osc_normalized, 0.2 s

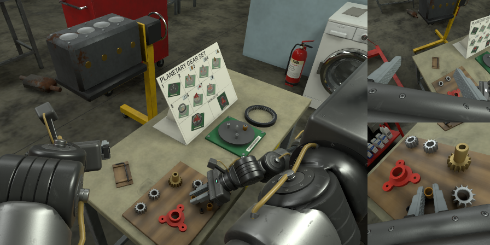R 402 93 28, 54 56 -63, 72 -70 0, 18. L 491 382 403, 72 -40 -56, -53 -84 -8, 110. Base. Camera 45 527 821, 53 -56 -64, -72 -69 1

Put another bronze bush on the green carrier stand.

[0.000, -0.007, 0.083, 0.000, 0.000, 0.000, 1.00, 0.000, 0.000, 0.000, 0.000, 0.000, 0.000, -1.00, 0.000, 0.000, 0.000]
